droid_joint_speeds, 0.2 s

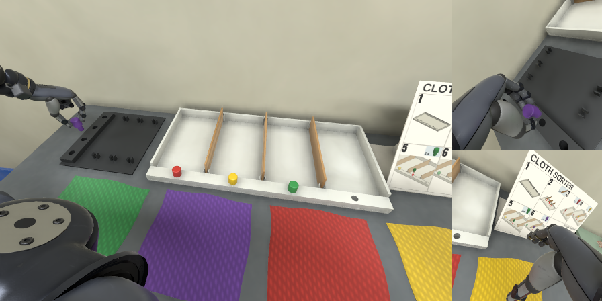R joints 64 53 -42 118 57 -98 48, 527 -246 189, 0 0 -100, 100 0 0, 96, tips 15 -12 123, 21 106 124, 4 106 125, -13 107 122, -28 104 102. L joints 59 111 -77 73 134 -51 -51, 320 728 107, 0 0 -100, -100 1 0, 20, tips 15 -28 124, 24 -62 125, 6 -62 125, -10 -42 58, -22 -41 53. Torso joints 593. Base. Head 32 46. Camera 118 43 519, 59 37 -72, 53 -85 0

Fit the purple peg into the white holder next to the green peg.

[0.00, 0.00, 0.00, 0.00, 0.00, 0.00, 0.00, 0.00, 0.000, 0.000, 0.000, 0.000, 0.000, 0.000, 0.000, 0.000, 0.000, 0.000, 0.000, 0.000, 0.000, 0.000, 0.000, -0.21, 0.20, 0.17, 0.73, -0.15, 0.31, 0.36, 0.95, 0.002, -0.018, -0.005, -0.004, 0.005, -0.001, 0.000, 0.005, -0.001, 0.001, -0.007, -0.008, 0.000, 0.000, 0.000, 0.001, 0.000, 0.000, 0.00, 0.00, 0.00]
